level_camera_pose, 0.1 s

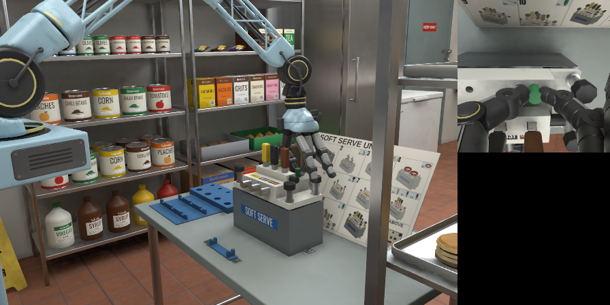R 190 322 1122, 4 100 -4, 54 -5 -84, 8, tips 0 -16 174, 30 102 174, 0 15 177, -30 95 176. Base. Camera 527, -1 23 97, 100 3 0
R547581530504600496554495416008t500500500i500500500m500500500r500500500 B500500500

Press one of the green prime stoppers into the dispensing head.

R547584530504600496554495416000t500523489i500506496m500463478
